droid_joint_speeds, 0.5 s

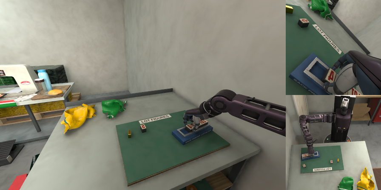R joints 127 70 -121 102 93 -56 15, 512 -307 60, 0 0 -100, 96 28 0, 21, tips 13 16 104, 13 61 105, 6 38 53, -8 36 47, -18 35 43. Torso joints 449. Base. Camera 142 -19 405, 90 -16 -40, -18 -98 0

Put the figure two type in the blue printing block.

[0.07, -0.06, 0.07, -0.10, 0.04, -0.14, 0.07, 0.70, -0.001, 0.000, 0.000, 0.000, 0.004, 0.000, 0.000, -0.001, 0.013, -0.002, -0.002, 0.011, -0.001, -0.003, 0.008, 0.000, 0.000, 0.000, 0.000]
